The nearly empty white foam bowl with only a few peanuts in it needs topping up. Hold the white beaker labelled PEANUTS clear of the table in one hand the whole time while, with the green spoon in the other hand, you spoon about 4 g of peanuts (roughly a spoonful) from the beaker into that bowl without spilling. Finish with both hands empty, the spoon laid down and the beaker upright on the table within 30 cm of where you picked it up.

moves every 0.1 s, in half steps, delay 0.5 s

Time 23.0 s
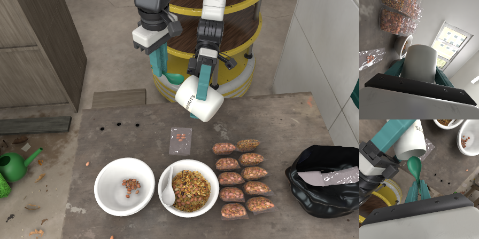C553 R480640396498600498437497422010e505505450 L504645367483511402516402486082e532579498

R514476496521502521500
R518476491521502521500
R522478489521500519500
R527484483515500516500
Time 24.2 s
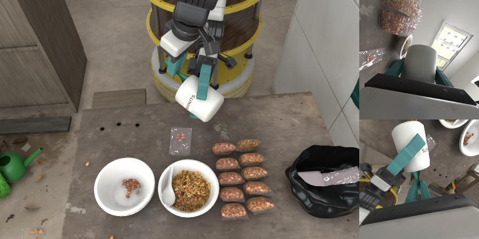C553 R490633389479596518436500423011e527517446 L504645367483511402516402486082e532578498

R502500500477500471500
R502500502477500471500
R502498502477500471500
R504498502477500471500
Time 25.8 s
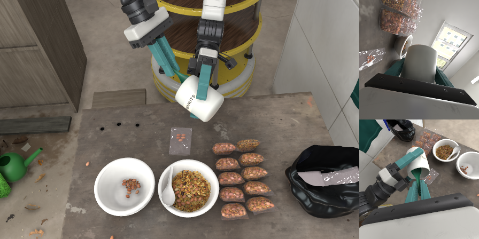C553 R490635390541585467437500422011e468504462 L504645367483511402516402486082e532579498

hold
R502510496496496508500
R506522488492494514500 L500496504498500498500
R513528484491494516500
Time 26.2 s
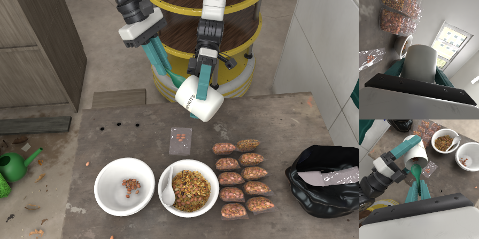C553 R484638394536589471437500422011e470504461 L504645367483511402516402486082e532579498

R517530481490494512500 L500496504498500498500
R527526475490496504500 L500494502498500496500
R533518471492500496500 L498494502496500496500
R537514473492500490500 L498494504496500496500
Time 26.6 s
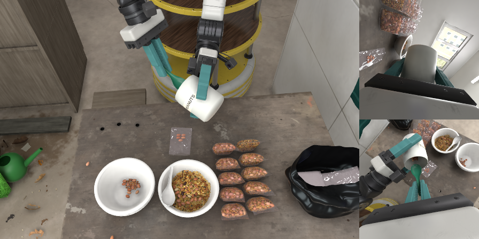C553 R484640393533590471439497421011e471504461 L504645367483511402516402487082e532579498

R535510475490500488500 L500494504496500496500
R520504485488500486500
R508498496487500484500 L500494504498500498500
R502496500487500484500
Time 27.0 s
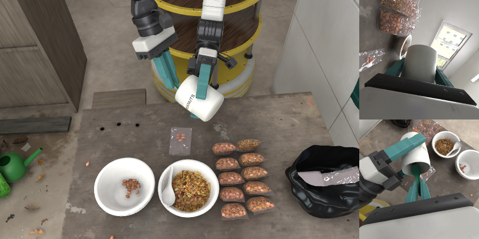C553 R489647388528590466442488420011e470509457 L504644367483509402514402488082e532579498

R502496500488500486500 L500496504498500498500e508506500
R502496502490500486500
R502494502490500486500
R502494500490500488500 L500496504
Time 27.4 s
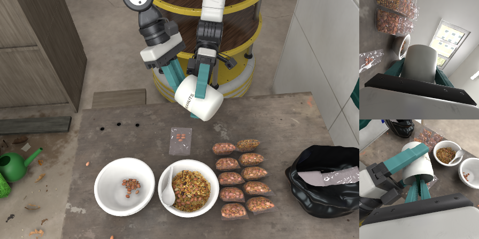C553 R495649383536584460441487421010e461517458 L504644367483508402512401490082e531580499

R500494502490500488500
R498492504490500486500 L500496502
R492488506490500488500
R483480517
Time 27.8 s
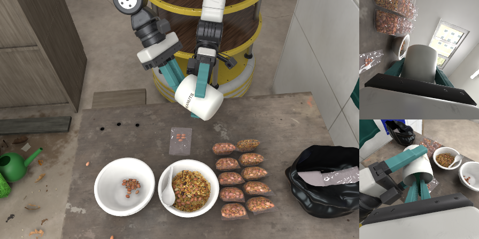C553 R496648383544577454440487421010e446526464 L504644367484507402511401491082e532580498

R471476527496500498500
R461482535
R455490540502500500500
R457496539
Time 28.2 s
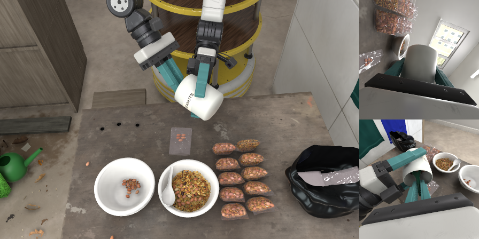C553 R495647383551568448438487423010e435535471 L504644367483507402511401491082e532580498

R461496533
R477498521
R494498508
hold
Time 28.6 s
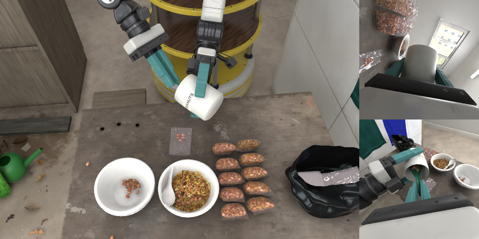C553 R488643388552566446438486423011e429534479 L504644367483507402511401491082e532580498

hold
hold
hold
hold
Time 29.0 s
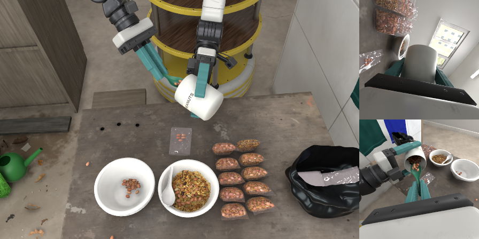C553 R482643394552567447438487423011e428530484 L504644367484507402511401491082e532580498

R502500500506500508500
R506502498513500516500
R510502496515500520500
R508502498515500520500
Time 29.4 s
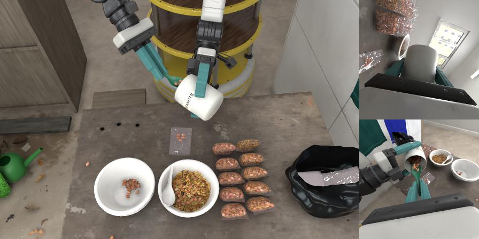C553 R482643394552567447438487423011e428529484 L504644367484507402511401491082e532580498

R508500498517500519500
R508500496517500519500
R514504490515500518500
R519510483511500516500
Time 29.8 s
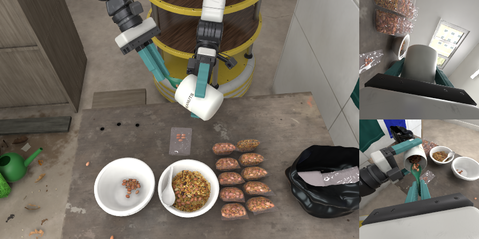C553 R483644393547574451439487422011e433525479 L504644367484507402511401491082e532580498

R529512477504500508500
R537512473498500500500
R537510473494500494500
R533508477494500492500
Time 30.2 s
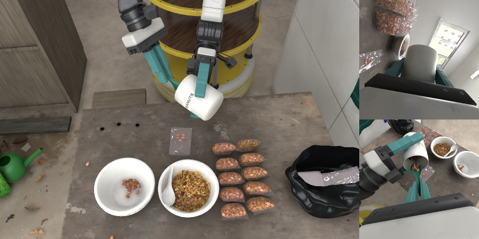C553 R485645392535585461441488420011e451513467 L504644367483507402511401491082e532580498

R520504487492500490500
R510498496490500488500
R502496500490500486500
R502496500490500486500
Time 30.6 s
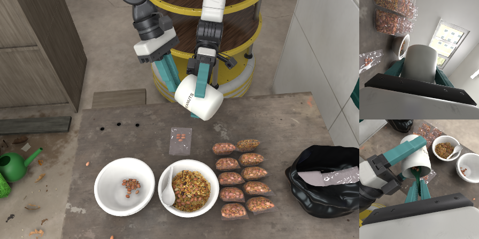C553 R492648386532587462442487420010e463513459 L504644367483507402511401491082e532580498

R502496502490500488500
R502494502490500488500
R500494500490500486500
R500494502490500486500
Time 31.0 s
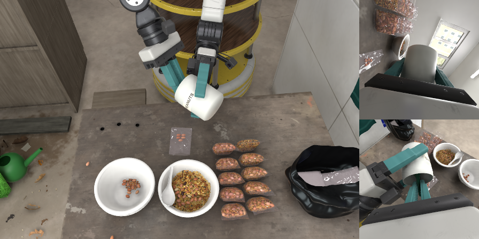C553 R495649383539582457440487421011e455520460 L504644367483507402511401491082e532580498

R498492504488500488500
R494486506490500490500
R483480517494500492500
R471478527
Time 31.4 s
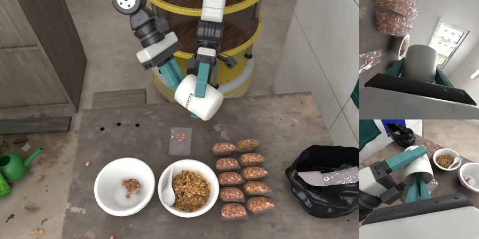C553 R496648383546575452439487422010e442528467 L504644367483507402511401491082e532580498

R461482535
R455490540500500500500
R457496539502500502500
R463496533
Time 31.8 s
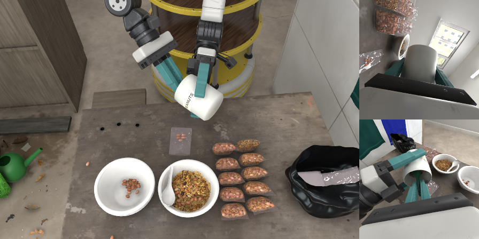C553 R495646383551568447438486423010e432537474 L504644367483507402511401491082e532580498

R479498521
R492498508
R500498502
hold
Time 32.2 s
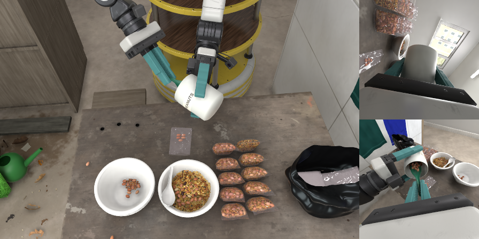C553 R487643390552566446438486423010e428533482 L504644367483507402511401491082e532580498

hold
hold
hold
R498498504
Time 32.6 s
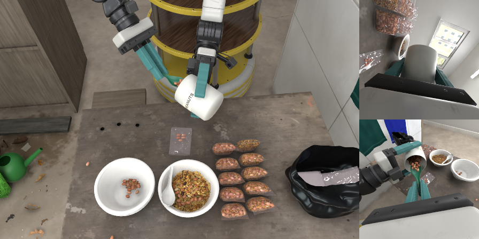C553 R482643394552567447438487423010e427530485 L504644367484507402511401491082e532580498

R486502510498502498500
R474506513496504496500
R466508493496508496500e482530515
R463510465498510498500e496528492 L500498502502500500500
